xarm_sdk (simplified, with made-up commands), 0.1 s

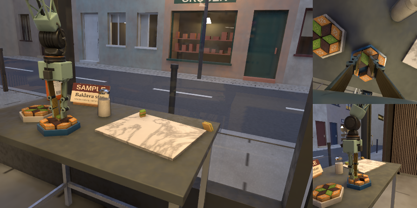R 663 219 68, 0 0 -100, 15 -99 0, 33. Base. Camera -41 -590 420, 88 39 -28, 42 -91 5
arm.set_servo_cartesian([662.9, 218.9, 68.3, 180.0, 0.0, 8.5])
arm.set_gripper_position(160)
base.move(0.0, 0.0, 0.0)

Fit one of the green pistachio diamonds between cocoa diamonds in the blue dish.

arm.set_servo_cartesian([662.9, 218.7, 67.7, 180.0, -0.1, 8.5])
arm.set_gripper_position(159)
